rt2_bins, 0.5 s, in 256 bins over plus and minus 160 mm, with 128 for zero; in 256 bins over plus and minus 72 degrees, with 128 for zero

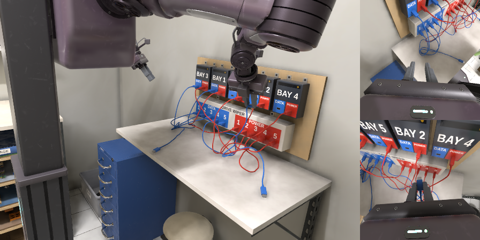R 517 -190 236, 56 20 -80, 33 -94 0, 15. L 451 357 239, 44 -44 -79, -70 -71 0, 26. Base. Camera -198 -737 453, 58 75 -31, 80 -59 5

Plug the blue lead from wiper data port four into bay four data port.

0 152 110 115 129 125 97 255 128 128 128 128 128 128 194 128 128 128
